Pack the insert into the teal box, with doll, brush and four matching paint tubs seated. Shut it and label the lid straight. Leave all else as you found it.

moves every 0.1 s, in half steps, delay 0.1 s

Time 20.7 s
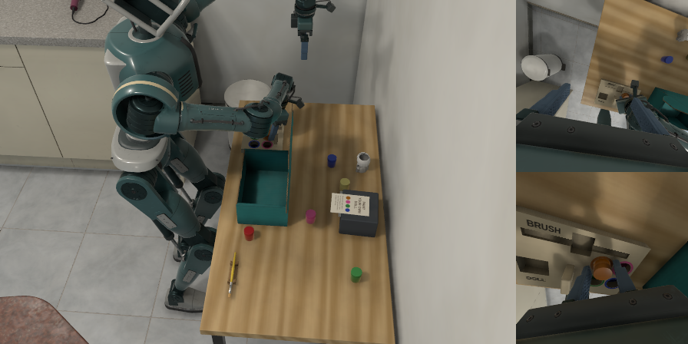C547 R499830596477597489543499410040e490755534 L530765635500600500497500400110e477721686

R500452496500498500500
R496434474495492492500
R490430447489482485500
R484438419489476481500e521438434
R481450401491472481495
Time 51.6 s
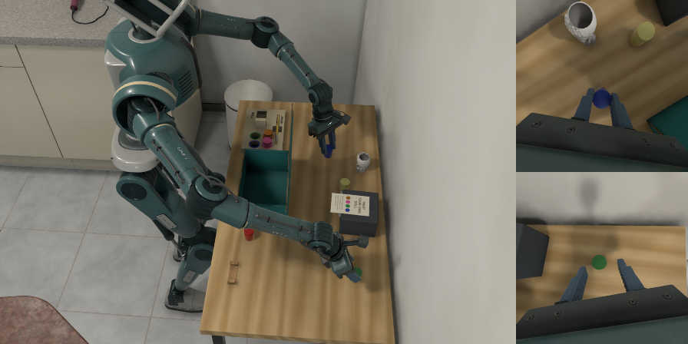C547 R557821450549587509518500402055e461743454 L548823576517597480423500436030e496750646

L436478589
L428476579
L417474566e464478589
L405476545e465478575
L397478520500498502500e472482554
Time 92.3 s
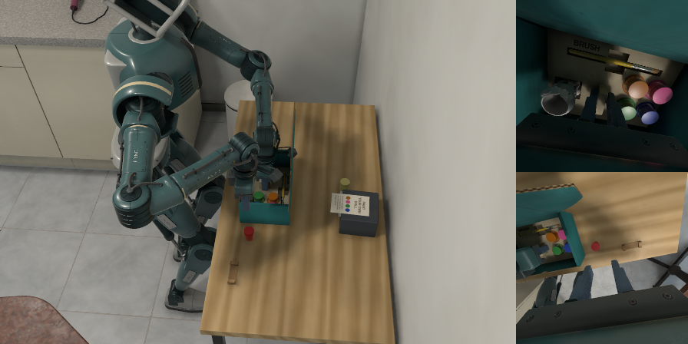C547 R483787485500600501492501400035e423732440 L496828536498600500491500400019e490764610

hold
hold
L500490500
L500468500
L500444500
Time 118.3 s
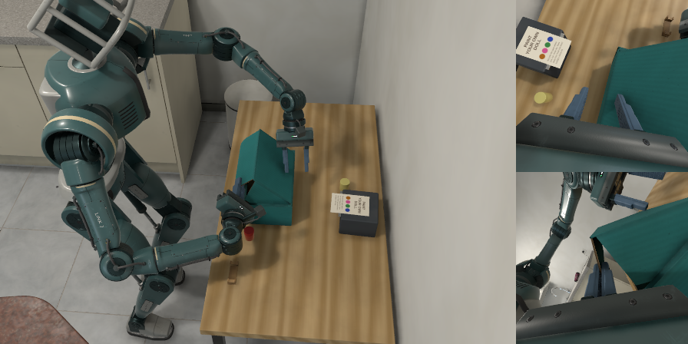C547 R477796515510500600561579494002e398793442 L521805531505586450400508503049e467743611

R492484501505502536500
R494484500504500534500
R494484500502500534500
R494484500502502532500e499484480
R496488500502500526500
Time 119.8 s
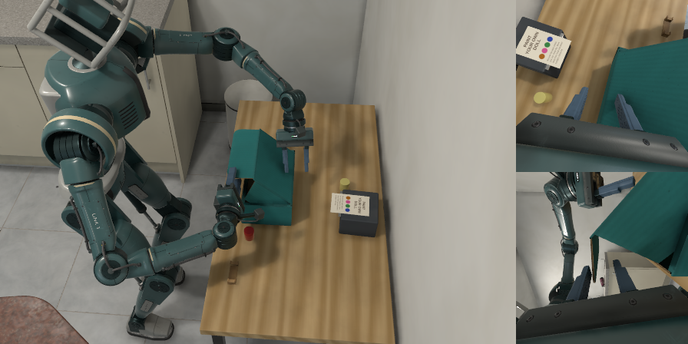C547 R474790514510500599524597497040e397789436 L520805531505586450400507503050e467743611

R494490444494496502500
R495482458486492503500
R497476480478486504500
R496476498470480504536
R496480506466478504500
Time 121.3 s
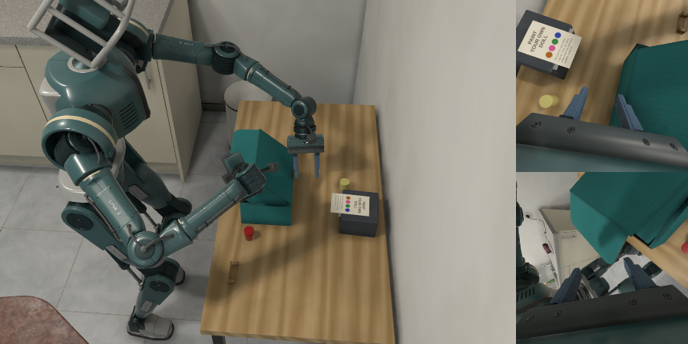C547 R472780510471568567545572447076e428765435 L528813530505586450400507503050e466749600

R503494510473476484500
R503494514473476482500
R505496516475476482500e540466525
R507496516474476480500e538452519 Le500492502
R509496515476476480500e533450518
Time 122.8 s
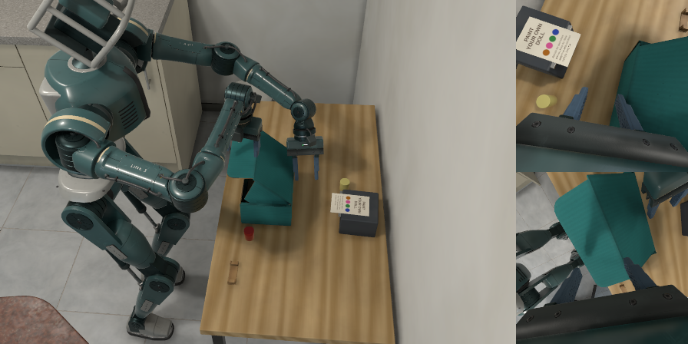C547 R481778527504600502597497474076e452738458 L528814530505586450400507503050e466748600

R517506535493480480500
R512508527495486484500
R510512521495488488500
R509514519497490490500
R507512514497494492500
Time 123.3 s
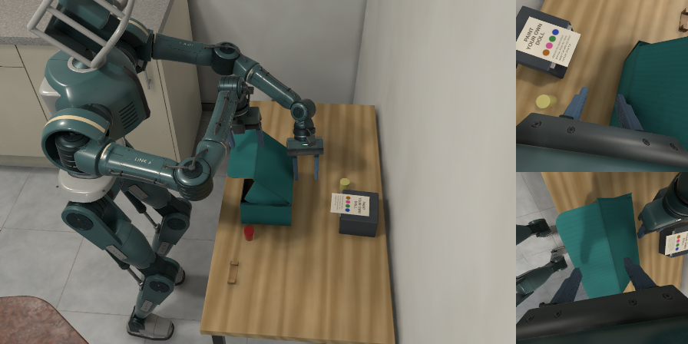C547 R484780534517598498598482489076e454737464 L528814530505586450400507503050e466748600

R502506506
hold
hold
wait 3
R504518500500500500505 L496500500
R506534500 L492500501
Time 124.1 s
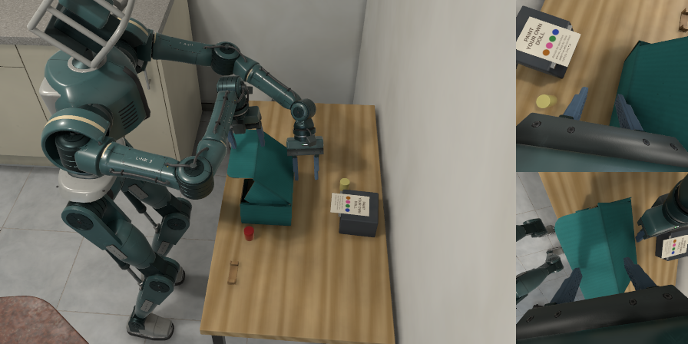C547 R485782535519598497598481490081e454738465 L528814530505586450400507503050e466748600

R506540498 L490500501
R504534498 L492500499
R506534500
R508534499
R512530499
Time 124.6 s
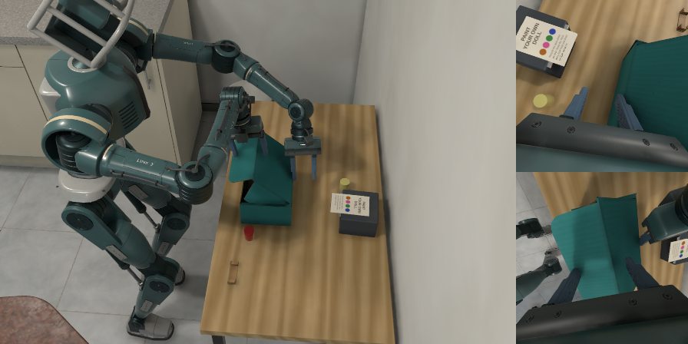C547 R486792535519598497598481490081e454743465 L527814530505586450400507503050e466748602

R514528499
R518528499
R522528498
R526524496
R526522496500500500494
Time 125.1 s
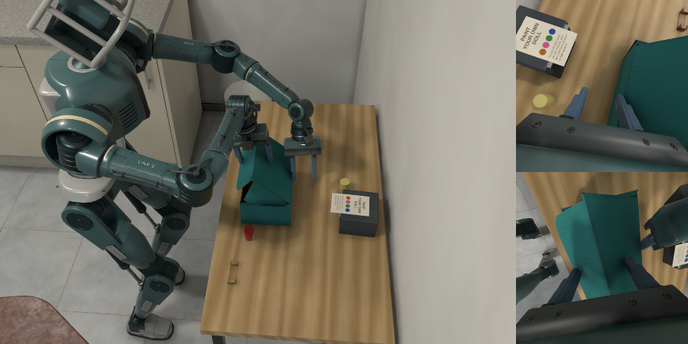C547 R491798534519598497598481490082e454746466 L527814530505586450400507503050e466748602

R526520496
R522522496
R510526499 L498500500
R498532500
R490530501
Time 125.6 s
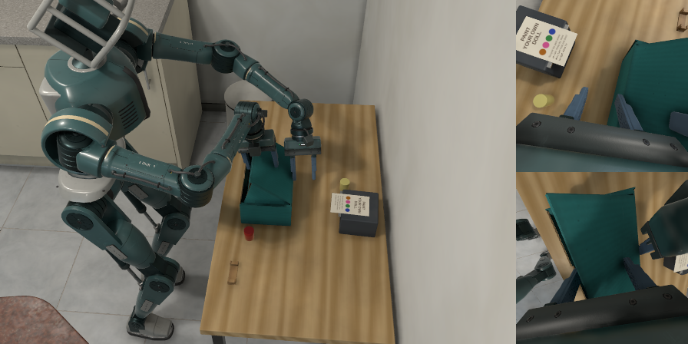C547 R495804534519598497598481490077e453749467 L527814530505586450400508503050e466748602

R486530501 L498498502
R490524501 L499482520
R494514500502500502523 L499462542
R494508498500502506500 L501444562
R492506499501502512500 L501440564
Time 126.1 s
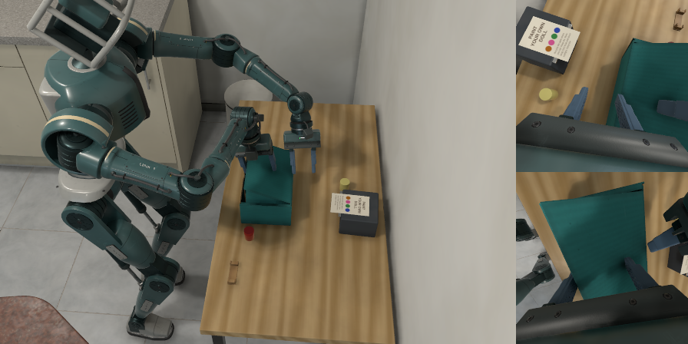C547 R492808534519598498598481490089e453751467 L526807538506586450400508502050e466745611

R490504501501500514500 L500448554
R488502503503500514500e502496502 L499462540
R486502503503500514500 L500480522e495484520
R486504501501500512500
hold
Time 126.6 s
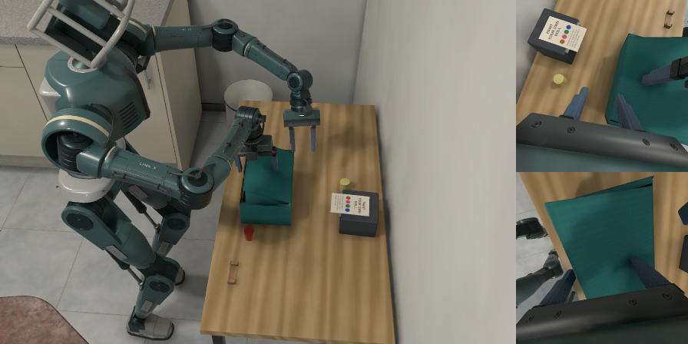C547 R490808534509600499599491489101e453750467 L526798547505586450400508503050e465740620

hold
R494504500500500504500
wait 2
R494504500500500506500
R494506500501500510500
R492508501501500512500
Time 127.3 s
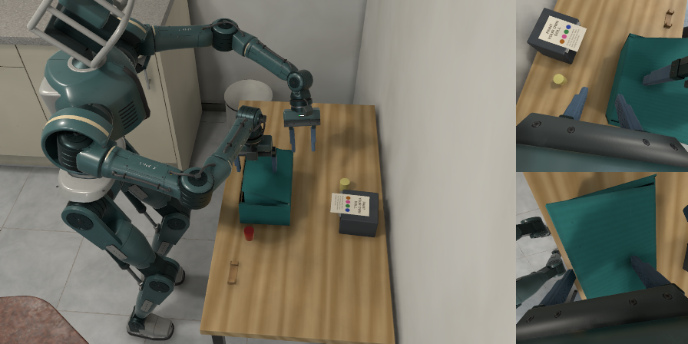C547 R490808534506600499599494489101e453750468 L526799546505586450400507503050e465740619

R494508500501500510500
R494508500501500510500
R494508500501500510500
R494510500501500512500
R492510503501500510500
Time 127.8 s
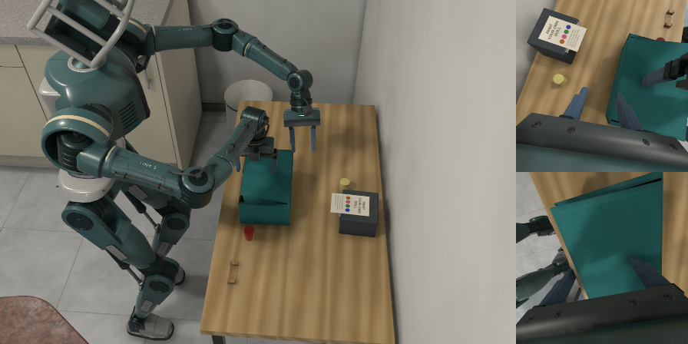C547 R489809534499600500599501489101e453751469 L526799546505586450400507503050e465740619

R494512500501500508500
R494512500
R496514500
R496516500500500504500
R496518500
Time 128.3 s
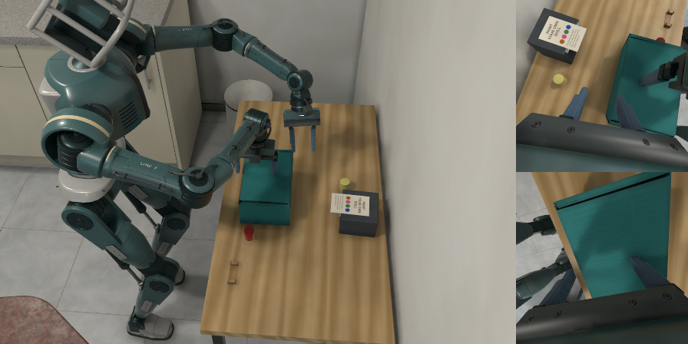C547 R489811534497600500599503489100e453752470 L526799546505586450400507503050e465740619

R496520500
R496520500
R496520500
hold
hold
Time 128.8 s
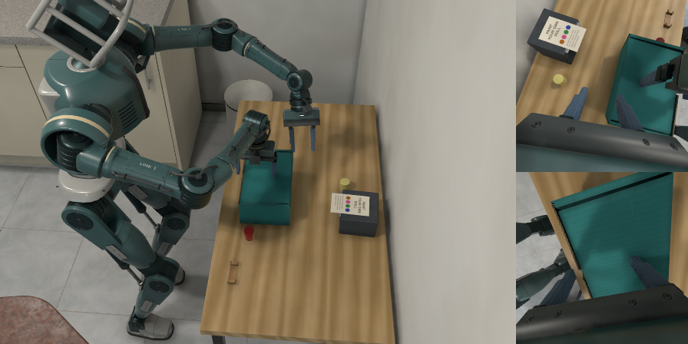C547 R489812534498600500599502489099e453753470 L526798546505586450400508503050e465740619

R496492500
R498468500500500506460 L500500502502498500480
R508450497500500496460 L493496511504488500500
R519446491499500484460 L483490519508478501500
R533460486496502474460 L478490526510470501500
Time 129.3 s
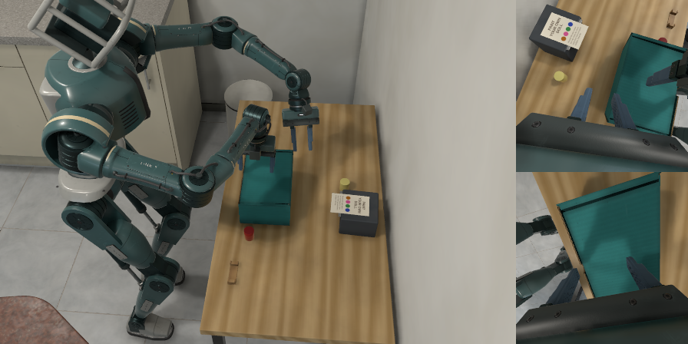C547 R491804534502600500599498489076e453749468 L525798548509588453400507495030e464737623

R545476481496502466465 L478490528512464503500
R551488478495502462500 L480492528512462505500
R554490476495502462500 L482492525512462505500e493464517
R560490474495502462500 L482492523512462505500e495464510
R566490469495504462500 L484492523513462507500e496468504
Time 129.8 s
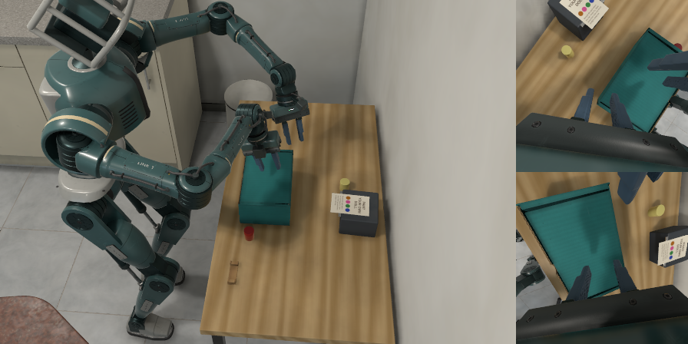C547 R504800528533594495593466488041e453746463 L519795555519593467407506463030e462728629

R576490464495504462500 L484492523511462507500e498470500
R585490460495502462500e497492486 L483494521511462507500
R593488455495502462500e497494488 L483494519511462509500
R591488455495502462500e497496490 L483494517509462511500
R581490460495502464500e498508496 L483494519509462511500
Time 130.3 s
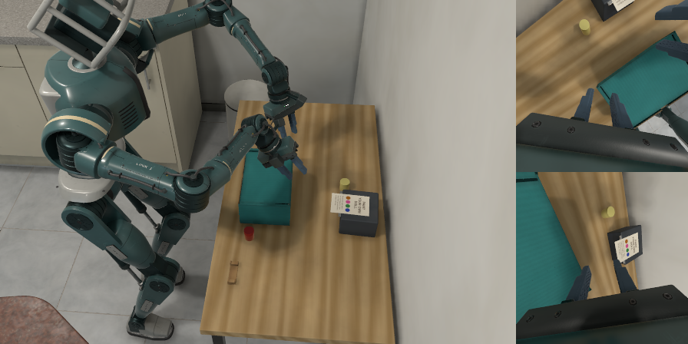C547 R526797517563577490576437488041e452744460 L515793560520596483424504435030e462722629

R568494465496502466500e496512494 L482494521507462510500
R550500474496502472500 L481492519507464510500
R537504481496500478500 L481494519507462512500
R525510488497500484500 L481492519505462512500
R517514489497502488500 L479492520505462512500
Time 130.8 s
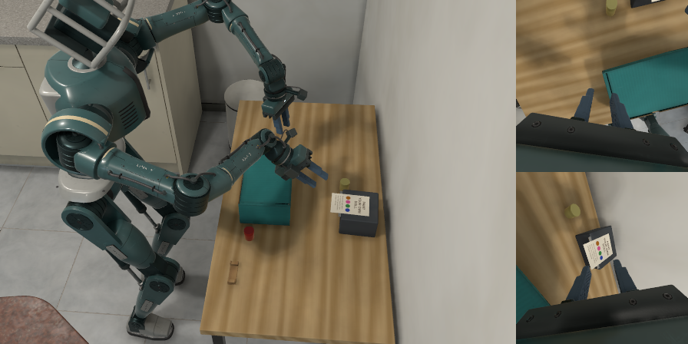C547 R539797510578561486560420490041e451748460 L510792566514599495451503413030e462718628

R510512495499500492500 L477492520503464514500
R506506500500500496500 L477492518503466514500
L481492517501470510500
L485492513501476508500e494488506
R500500500 L485494513501480508500
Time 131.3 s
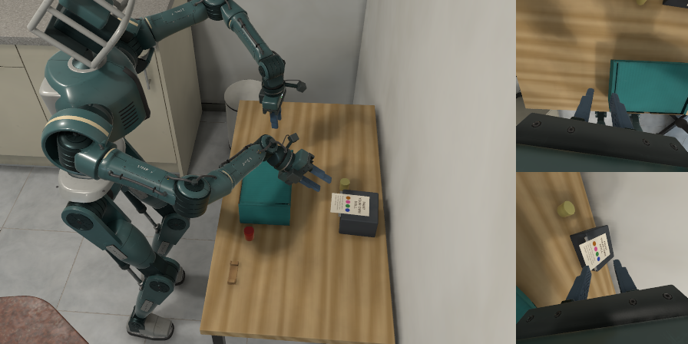C547 R540798510581558486557418491041e451749460 L505790570505600500477501403030e461717630

L487494511500482506500
L487496511500484506500
L489496509500486504500
L492496507500492502500
L496498504500496502500
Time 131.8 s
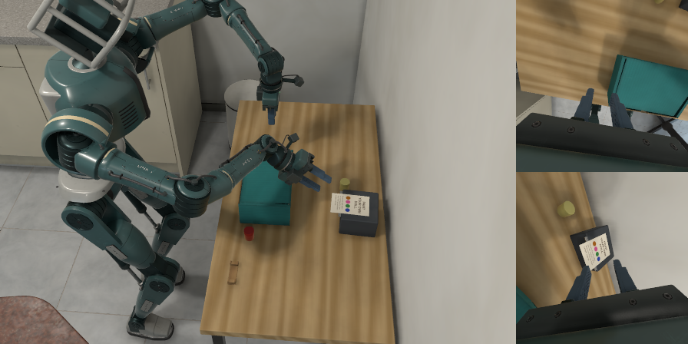C547 R540798510580558486557418490041e451749460 L502788573501600500490500400030e459715632

L498500502500498502500
hold
hold
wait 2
R504526498
R510550495500498500500
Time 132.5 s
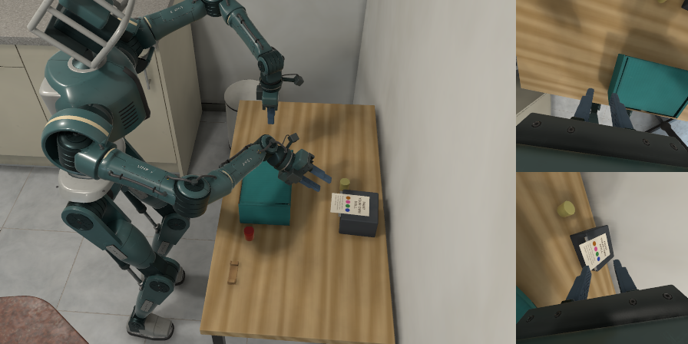C547 R541800510581558486557418490041e451750461 L502788573500600500491500400030e459716632

R514562495
R520554497500498498500
R524540496
R526530496
R528522494
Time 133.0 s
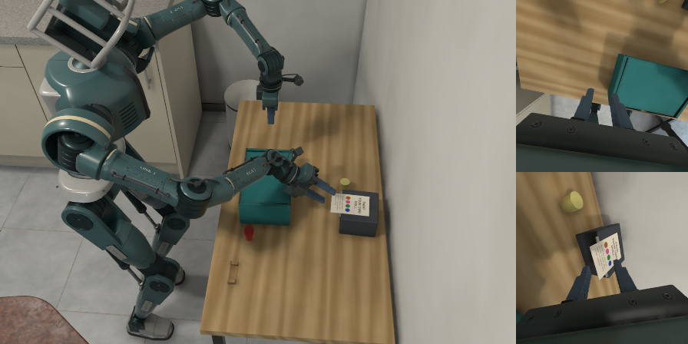C547 R546812508581557487556418491041e451757466 L502788573500600500491500400030e459716632

R524518496
R516510497
hold
hold
R500500500500500500460
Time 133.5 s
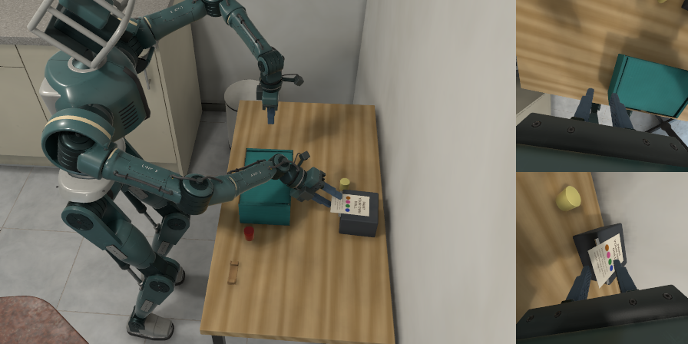C547 R549815508581557487556418491041e451758469 L502788573500600500491500400030e459716632

hold
R500500500
hold
hold
hold
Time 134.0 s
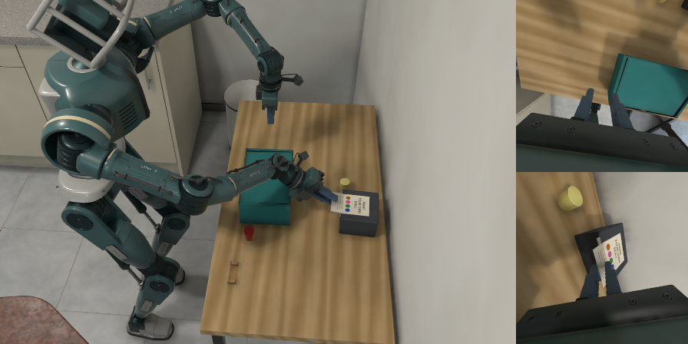C547 R548815508581557487557418491003e451758469 L501788573500600500491500400030e459716632

hold
hold
R502504498
R502492500
R502476500e505478492
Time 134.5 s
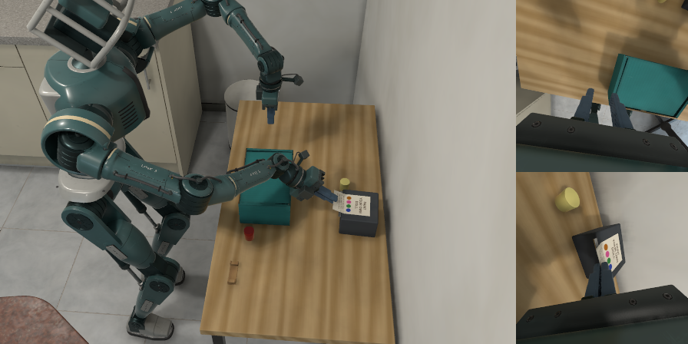C547 R549813508581556487556417492001e451757469 L502788573500600500491500400030e459716632

R500466500
R496458500
R498458500
R502460500
R502452500
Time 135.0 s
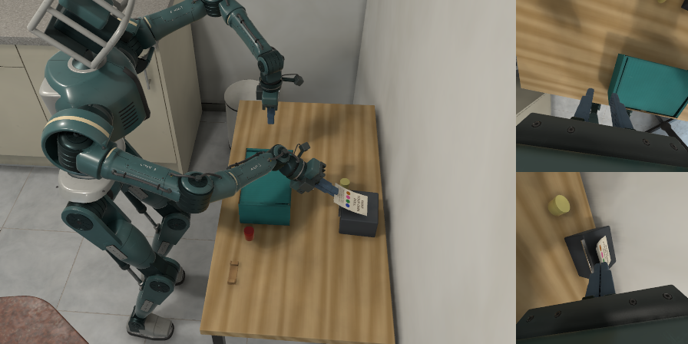C547 R549803508581557487556418491000e452751466 L502788573500600500491500400030e459716632

R496444502
R482444507500498498500
R465456515500498494500
R444476524499498490500
R428494531499498488500e490504477
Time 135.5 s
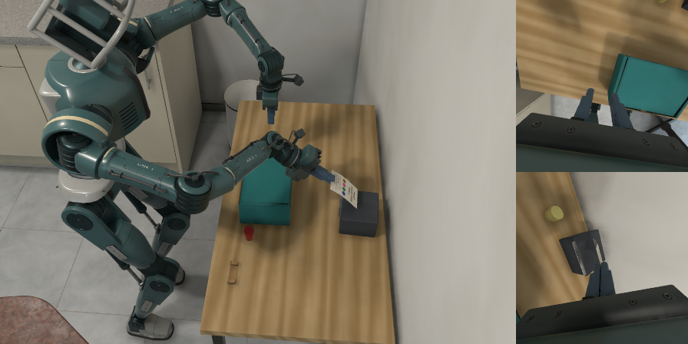C547 R542791511583554488553416492000e451747460 L502788573500600500491500400030e459716632

R422504534499498488500e491510483
R422504534499498486500e493514490
R422506534497498486500
R422504534497498486500
R422504534499498486500
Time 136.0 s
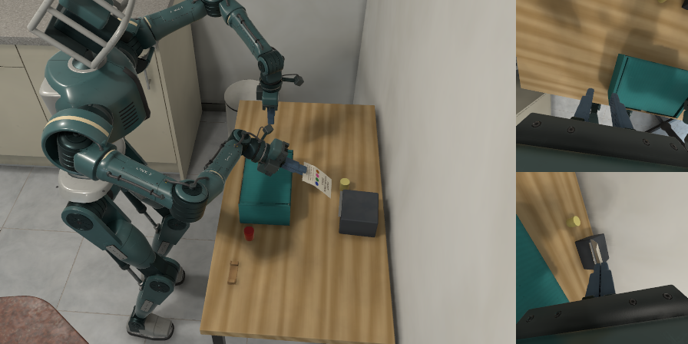C547 R522792520589543489543410495000e449751457 L502788573500600500491500400030e459716632

R422504534499498486500 L502498496
R422504534499498486500e501518518 L506496473500500502500
R422504536497498488500e502522524 L512496447500500506500
R422504534497498488500e502524528 L518494422501500510500
R424506532499498488500 L521492408501500512500
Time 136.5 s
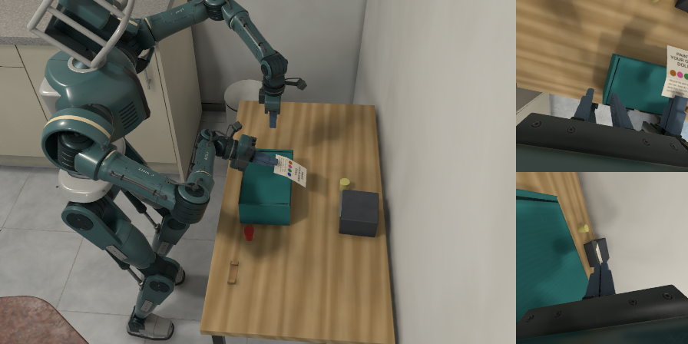C547 R501793529594532490532405497000e449757462 L504787563496600501491500400030e463716622

R438502527499498488500 L523490402501500512500
R457502519499498492500 L523490402501500510500
R477502512 L523490404501500510500e507518379
R490502505500500498500 L522490410501500510500e499522374
L519492430501500508500e490522392
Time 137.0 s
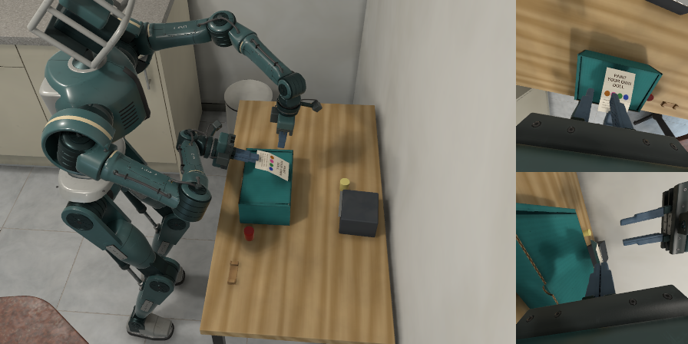C547 R491794534596526492526403498000e449761467 L510785538485599502491501400030e467722591

R500500500 L513496455
L508498477500498502500
L503500490
hold
L502498500
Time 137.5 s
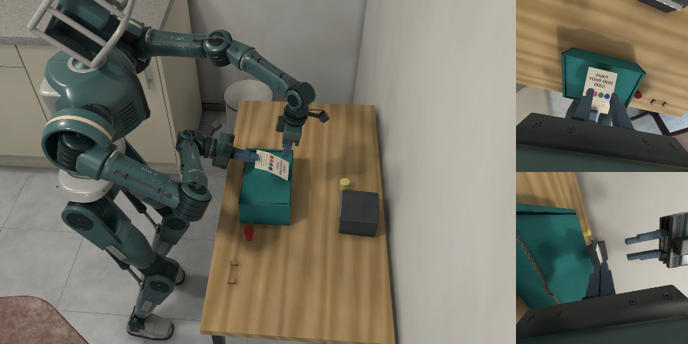C547 R491794534596526491526403498000e449761467 L512784532482598502492500400030e465725580

hold
hold
hold
R494510498 L498518500
R486520499 L496534500
R484530499500498500500 L494544502
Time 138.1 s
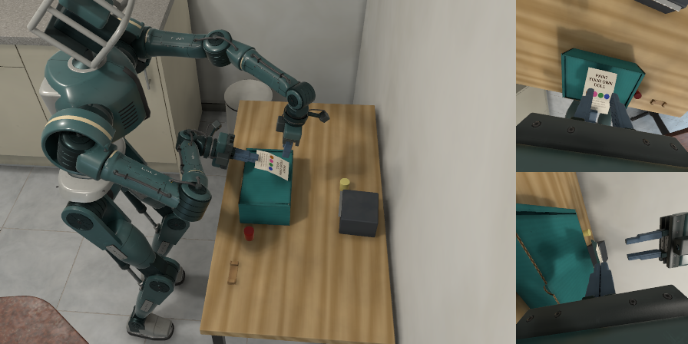C547 R490795533596526492526403498000e449763467 L511786532482598502491500400030e465726580

R488532499 L494542502
R492534499 L494542502
R492532501e497512508 L494542500
R492530503 L494542500
R490528501 L494542500
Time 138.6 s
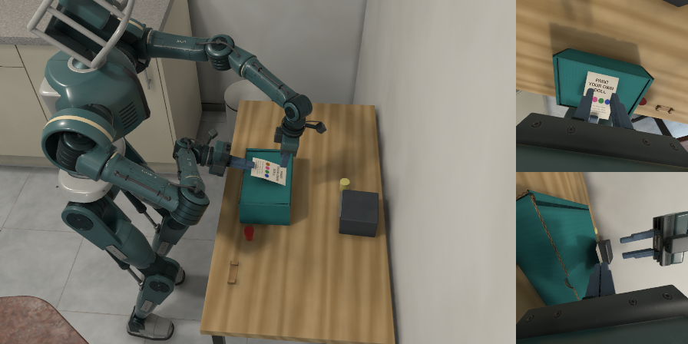C547 R487803533596526492525403498000e447767468 L510797532482598502492501400030e466732582

R490528501 L494542500
R494524500 L494542500
R498516502 L494540502
L496534502e498510500
R500500500 L498520500
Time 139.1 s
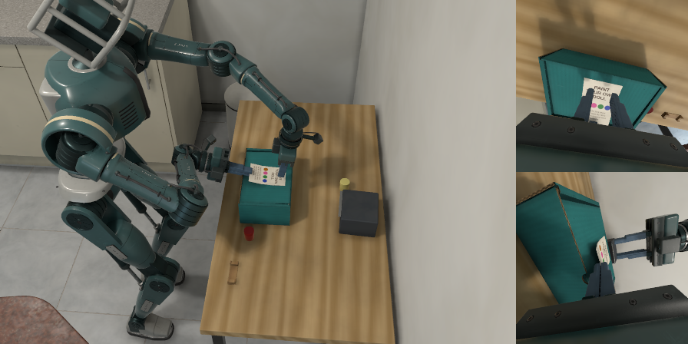C547 R486809534596526492526403498000e446770469 L508808532482598502492501400030e466737582

hold
hold
hold
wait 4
L500502502
L500506502
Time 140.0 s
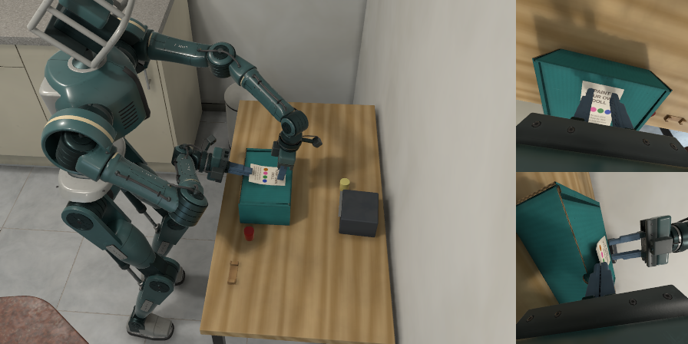C547 R486809534596526492526403498000e446769469 L508810532482598502492501400030e466737582

L500512500
L500512498
L498512500
L498512502
L500500500
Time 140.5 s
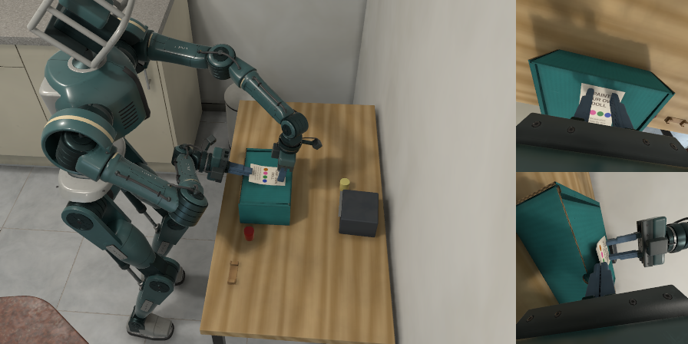C547 R486809534596526492526403498000e446769469 L508812532483598502492500400030e465738582

hold
hold
L500500502
hold
hold
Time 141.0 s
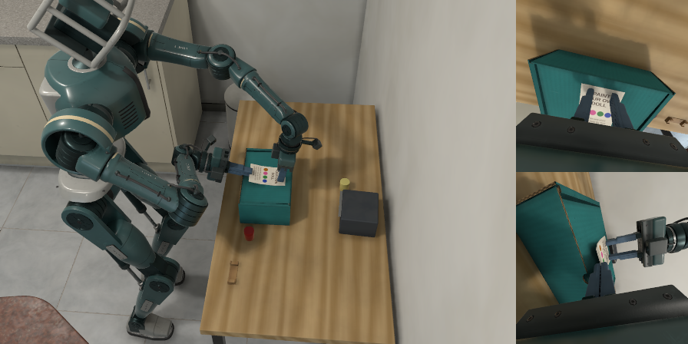C547 R486809534596526492526403498000e446769469 L508812533483598502492501400030e465738581

hold
R500496500 L500502500
R500494500500500500512 L500504500
hold
hold
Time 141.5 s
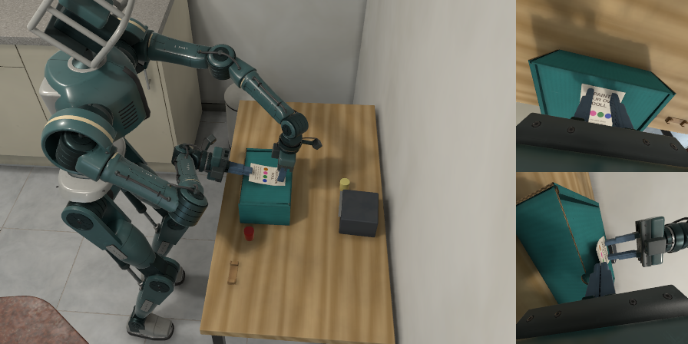C547 R486808533596526492526403498005e446769468 L508812533482598502492500400030e465738581

hold
R496500500
R486496501
R476494502
R462490503
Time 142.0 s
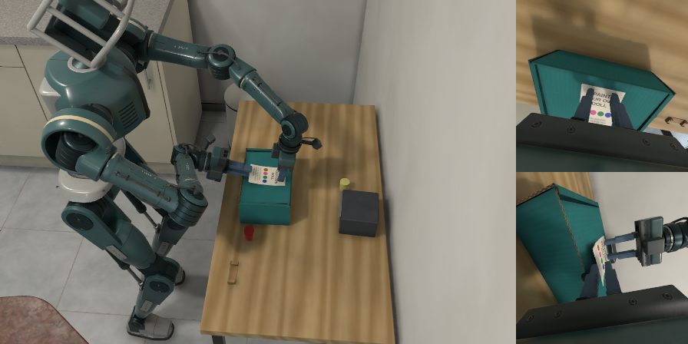C547 R484808534596526493526403498012e446770469 L508812533483598502492500400030e465738581

R452488503
R448494504
R454508503500500502500e478536502
R476528502500500504500e467546492
R498546500500502506500e465542489
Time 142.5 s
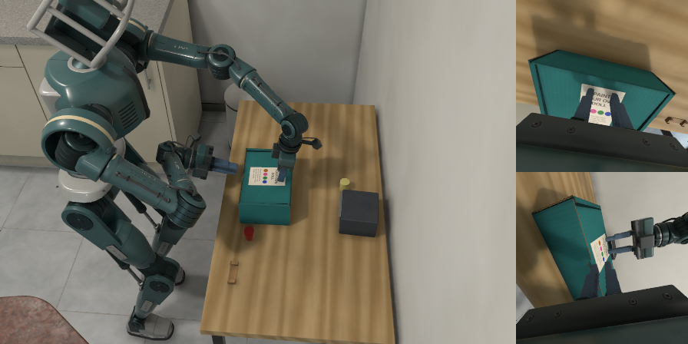C547 R472807535596527493527404498012e441777469 L508812533483598502492500400030e465739581

R510554499500500506500e475528494
R510552499500500504500
R514534499
R518516499500500502500
R514504499
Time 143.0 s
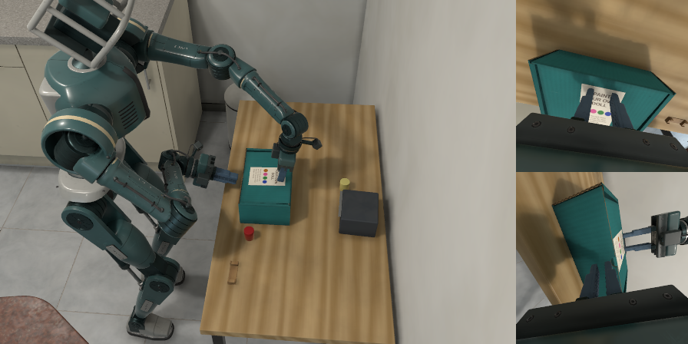C547 R475818535595530492530405498012e437781468 L508812533482598502492500400030e465738581

hold
hold
hold
L494506500
L482506503
L472506504
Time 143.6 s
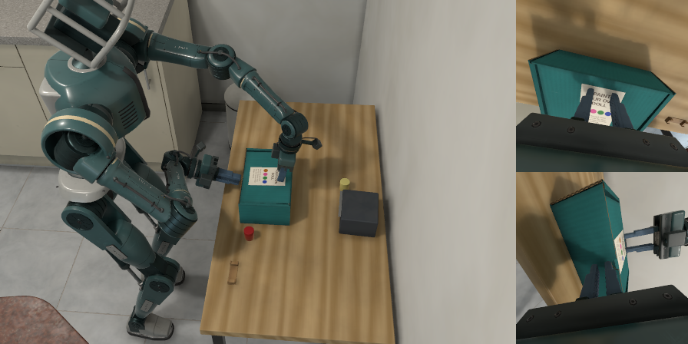C547 R476819534595531492531405497012e438781468 L508812533483599502492500400030e466738583

L468506502
L466504502
L466504502
L466502502
L468502502
